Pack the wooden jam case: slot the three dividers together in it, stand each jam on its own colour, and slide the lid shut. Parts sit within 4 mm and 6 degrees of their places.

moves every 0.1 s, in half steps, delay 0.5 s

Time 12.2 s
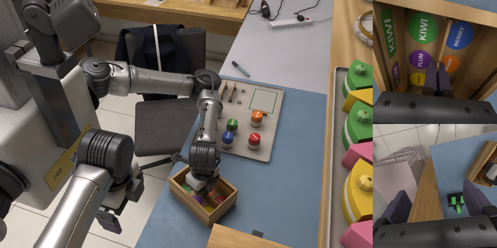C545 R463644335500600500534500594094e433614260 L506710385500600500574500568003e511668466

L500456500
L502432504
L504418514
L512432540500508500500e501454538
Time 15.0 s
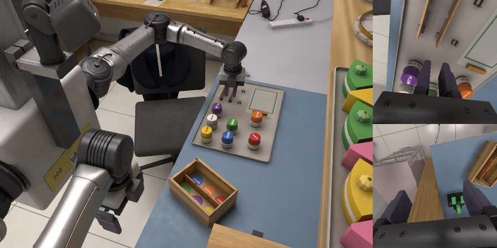C545 R463644335500600500534500594094e433614260 L538698492500600500599500487018e466643529

L505500507
hold
hold
L499512499
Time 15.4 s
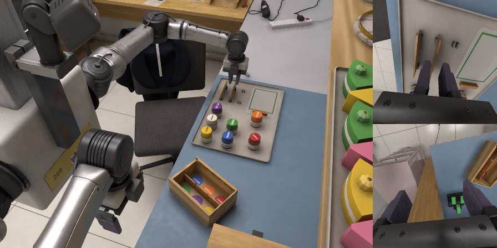C545 R463644335500600500534500594094e433614260 L544699513500600500595500470018e465643530

L499526499
L499538499
L500542500
L500538500
L500530500500500500482
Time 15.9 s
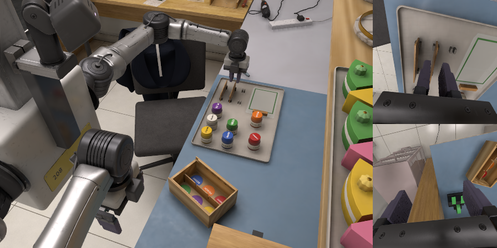C545 R463644335500600500534500594094e433614260 L546699516501600500594500466018e465643530

L500518500
hold
hold
L500500500
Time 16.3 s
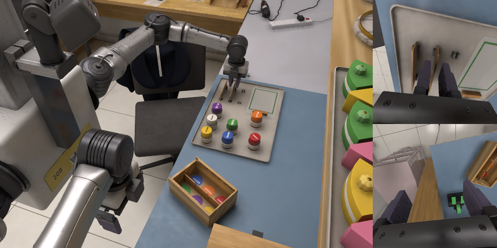C545 R463644335500600500534500594094e433614260 L545707516501600500594500466018e466645529

hold
hold
hold
hold
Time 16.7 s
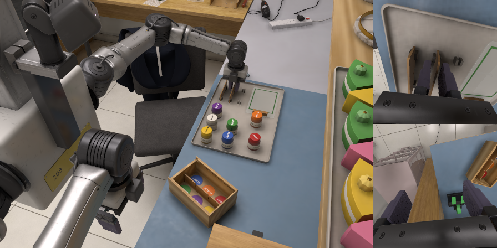C545 R463644335500600500534500594094e433614260 L545711516501600500594500466013e467646529

L500480500
L501454499
L500426494
L496412486
L491422459499504501500
